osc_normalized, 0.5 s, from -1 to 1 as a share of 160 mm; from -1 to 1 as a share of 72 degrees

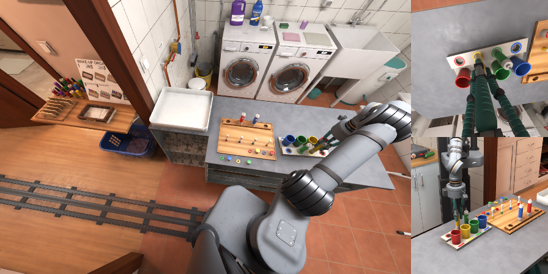R 669 -143 120, 0 0 -100, -87 49 0, 25. Base. Camera -5 207 839, 41 29 -87, 57 -82 0

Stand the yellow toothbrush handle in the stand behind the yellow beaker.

[0.000, -0.001, -0.071, 0.000, 0.000, 0.000, 0.70, 0.000, 0.000, 0.000]
